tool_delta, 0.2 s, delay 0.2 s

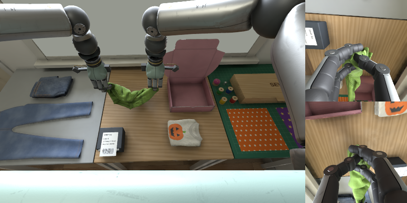R 12 520 426, 0 100 0, 0 0 -100, 0, tips 0 1 141, 23 -5 141, 0 15 149, -23 -5 141. L -227 520 419, 0 100 0, -1 0 100, 0, tips 0 2 142, 23 4 141, 0 -15 148, -23 3 142. Base. Head 0 57. Camera 748, 0 84 54, 100 0 0

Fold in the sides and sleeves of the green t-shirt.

R505484455512499500501t500514491i500499500m500477491r500499500 L506514456488500500500t500484490i500500500m500521492r500501499 B500500500
